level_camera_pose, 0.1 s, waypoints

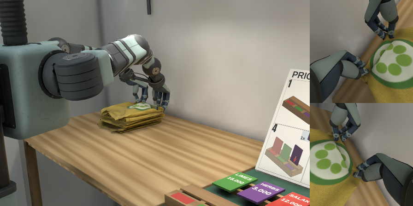R -8 403 1610, -14 99 2, 53 6 85, 3, tips 14 29 105, 18 45 106, 4 43 107, -11 39 103. L -79 402 1703, -1 99 -13, -92 -6 -38, 1, tips 14 -30 104, 18 -44 106, 4 -43 106, -11 -39 102. Base. Camera 465, -1 23 97, 100 5 0
R498601652486599502553506585003t500500500i500500500m500500500r500500500 L480601676499599487408494462001t500500500i500500500m500500500r500500500 B500500500

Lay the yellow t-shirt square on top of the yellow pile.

R498602652485599500553508585000t505541475i497475486m501486491r501498499 L480602676498599487408493462000t504462477i497526486m501513492
